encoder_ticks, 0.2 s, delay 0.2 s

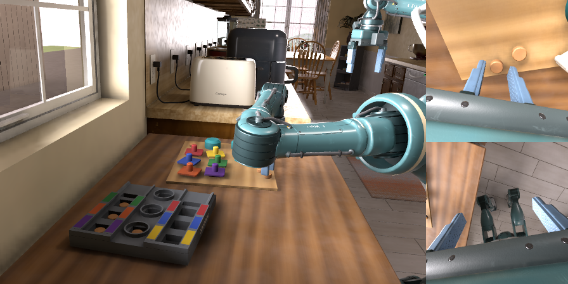R joints 146 12 -116 75 -35 98 -127, 414 -47 298, 0 0 -100, 0 -100 0, 110. L joints 72 88 -62 130 97 -98 82, 312 353 36, 0 -1 -100, 64 -77 1, 37. Torso joints 244. Base. Camera -530 900 416, 87 -39 -30, -39 -92 4
3714,2185,727,2897,1647,3158,603,110,2869,3053,1339,3527,3146,937,2982,37,244,0,0,2048

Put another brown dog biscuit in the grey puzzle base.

3715,2185,727,2897,1647,3158,603,110,2853,3058,1328,3531,3128,960,2978,37,244,0,0,2048
